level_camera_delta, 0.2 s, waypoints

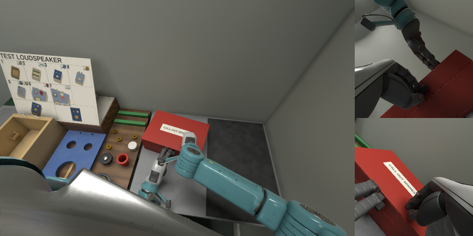R 42 603 302, 3 99 14, 17 -14 97, 0, tips 12 41 122, 24 52 126, 2 57 126. L -38 634 292, 32 37 87, -13 93 -34, 11, tips 16 -33 124, 21 -61 124, 4 -58 126. Base. Head 24 53. Camera 719, 0 79 61, 100 0 0

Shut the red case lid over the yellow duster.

R506455493500500500540t501478502i500522500m501517500 L492497477499500500509t499506500i500493501m500491500 B500500500 E500500
